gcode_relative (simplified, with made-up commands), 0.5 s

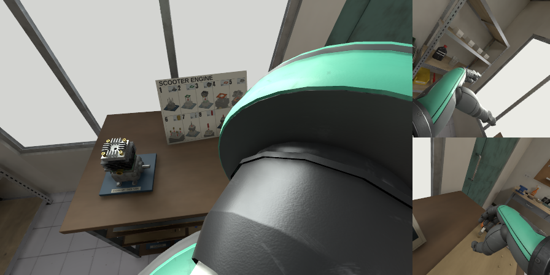R 98 -651 167, 14 -33 -94, -42 -87 24, 49, tips 15 15 124, 21 79 125, 4 79 125, -12 80 122, -28 81 110. L 402 387 519, 63 -77 -9, -78 -61 -14, 96, tips 15 12 123, 21 -106 124, 4 -106 125, -13 -107 122, -28 -104 102. Base. Head -54 48. Camera 47 -64 643, 39 -55 -74, -81 -58 0

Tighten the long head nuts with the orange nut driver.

T1 G91 G1 X-94.3 Y-59.2 Z-17.2 A15.4 B-0.1 C-13.9 S49.5
